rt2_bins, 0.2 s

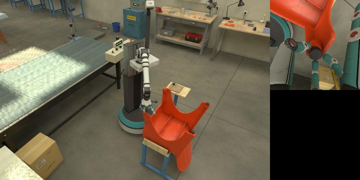R 618 -364 493, 0 0 -100, -10 -99 0, 42, tips 0 -29 147, 110 -36 131, 17 23 147, -17 24 147, -111 -36 131. Base. Camera 1657 -1266 1840, -63 46 -62, 59 81 0

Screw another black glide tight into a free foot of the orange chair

0 128 128 128 128 128 208 187 128 128 128 129 128 127 128 129 128 128 128 128 127 128 127 128 128 128
